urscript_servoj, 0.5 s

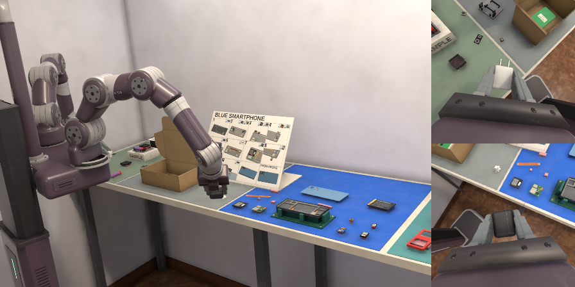R joints 62 36 35 77 -134 -58 -143, 361 -460 142, 43 48 -76, 73 -68 -1, 45. L joints 54 29 36 104 -106 -42 -163, 359 357 124, 50 -41 -77, -63 -77 0, 39. Torso joints 808. Base. Camera -496 -1605 716, 58 76 -28, 77 -63 -10
servoj([1.0738, 0.6285, 0.6185, 1.3353, -2.3397, -1.0061, -2.4933]) # right
rq_move(132) # right
servoj([0.9470, 0.5110, 0.6217, 1.8171, -1.8544, -0.7346, -2.8506]) # left
rq_move(149) # left
set_torso([0.808])
set_base([0.000, 0.000, 0.0000])

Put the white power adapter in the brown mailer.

servoj([0.7882, 0.6156, 0.6333, 1.3514, -2.3451, -1.0156, -2.5286]) # right
rq_move(161) # right
servoj([0.5824, 0.3914, 0.6632, 1.8959, -1.7289, -0.7126, -2.8423]) # left
rq_move(183) # left
set_base([0.000, 0.000, -0.0007])
